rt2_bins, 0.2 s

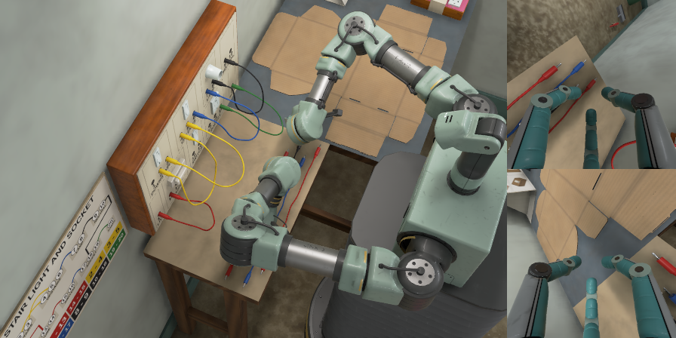R 459 -274 85, 19 -65 -73, -4 74 -67, 36, tips 0 -26 147, 22 13 147, -22 13 147. L 452 176 73, 14 66 -74, 1 74 67, 36, tips 0 26 147, 23 -13 146, -22 -13 146. Base. Camera 155 766 1660, 20 -45 -87, -91 -41 0

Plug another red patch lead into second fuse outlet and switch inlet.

0 130 127 114 120 139 112 191 128 128 128 128 128 128 128 128 128 131 146 116 136 139 140 190 128 128 128 128 128 128 128 128 128 128 128 128
